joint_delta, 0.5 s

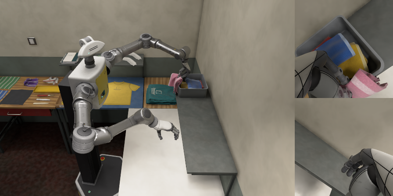R joints 59 87 -67 131 39 -51 72, 621 -308 482, 20 3 -98, 97 16 20, 69, tips 12 8 134, 25 94 135, 7 94 135, -11 94 131. L joints 80 71 -78 88 95 -80 42, 661 407 461, -52 -8 -85, -84 -13 53, 0, tips 16 -37 135, 26 -53 135, 3 -51 135, -11 -49 130. Torso joints 943. Base. Camera 649 -1256 1485, -13 79 -61, 99 16 0

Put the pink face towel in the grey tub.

R501500500500501500499501t500499500i500500500m500500500r500500500 L514462489424508495462500t504465484i494519491m502509495r500497501 B500500500
